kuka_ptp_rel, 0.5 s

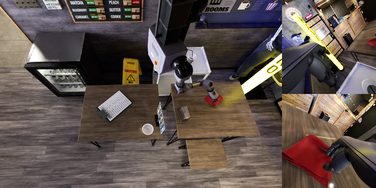R joints 8 -4 70 -47 -64 79, 494 -344 785, 5 -10 -99, 45 -88 12, 29, tips 15 25 124, 22 69 125, 5 69 125, -13 69 122, -33 70 110. L joints 30 36 109 71 -80 -21, 579 301 1164, 26 -27 -93, -66 66 -37, 94, tips 15 8 124, 25 -101 125, 5 -102 126, -16 -101 122, -39 -98 105. Torso joints 530. Base. Camera -472 -681 2200, 17 41 -90, 93 -36 2

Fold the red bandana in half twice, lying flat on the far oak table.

R: PTP_REL {A1 0.98, A2 0.57, A3 -4.94, A4 -0.99, A5 2.78, A6 3.22}
L: GRIP(93.8)
